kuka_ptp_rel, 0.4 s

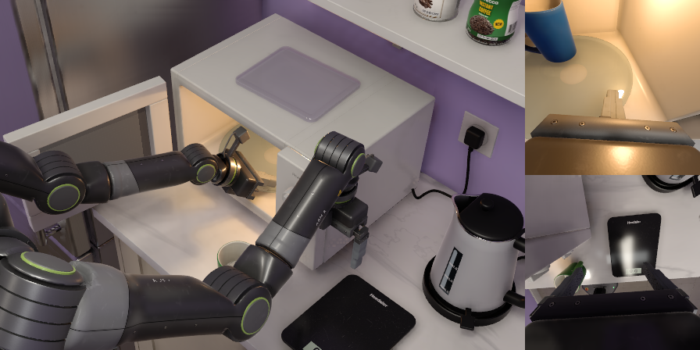R joints 48 11 68 13 -115 8, 641 -235 189, 0 0 -100, 0 -100 0, 110. L joints 45 -7 35 3 -23 -5, 773 40 67, 78 -24 -58, -30 -95 0, 0. Torso joints 917. Camera -86 -776 1199, 52 51 -69, 71 -71 1

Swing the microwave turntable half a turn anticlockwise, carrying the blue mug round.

R: PTP_REL {A1 -0.07, A2 0.05, A3 0.14, A4 0.05, A5 -0.06, A6 0.02}
L: PTP_REL {A1 0.95, A2 0.04, A3 -1.75, A4 1.58, A5 0.79, A6 -1.51}
L: GRIP(0.2)
